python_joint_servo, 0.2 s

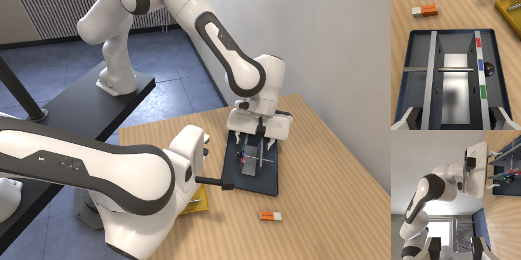R joints -16 28 35 107 88 60 -47, 677 -35 209, 10 99 -10, 7 -11 -99, 36. L joints 8 43 3 85 45 47 81, 785 156 52, 11 -58 -81, -98 -19 0, 80. Camera 783 -335 657, -25 58 -77, 91 42 2
right.servo_j([-0.275, 0.496, 0.613, 1.864, 1.542, 1.039, -0.818])
right.gripper.move(0.036)
left.servo_j([0.134, 0.749, 0.060, 1.486, 0.784, 0.826, 1.416])
left.gripper.move(0.080)

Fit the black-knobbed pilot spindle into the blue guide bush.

left.servo_j([0.133, 0.727, 0.057, 1.495, 0.779, 0.837, 1.424])
